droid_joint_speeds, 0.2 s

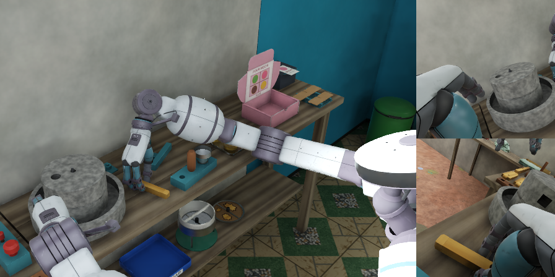R joints 117 25 -47 65 96 -94 -44, 906 -95 822, -13 7 -99, 11 99 5, 18, tips 22 34 153, 30 74 154, 6 72 155. L joints 130 61 -66 90 103 -52 -3, 901 292 971, 22 -37 -90, -79 47 -38, 119, tips 21 14 152, 29 -130 153, 6 -130 155. Torso joints 159. Base. Camera 359 891 1722, 27 -79 -55, -94 -34 2

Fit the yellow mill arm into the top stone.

[0.00, 0.00, 0.00, 0.00, 0.00, 0.00, 0.00, 0.99, 0.005, 0.053, -0.016, 0.000, -0.029, -0.011, 0.000, -0.012, -0.010, 0.00, 0.00, 0.00, 0.00, 0.00, 0.00, 0.00, 0.00, 0.000, 0.000, 0.000, 0.000, 0.000, 0.000, 0.000, 0.000, 0.000, 0.000, 0.000, 0.000, 0.00]
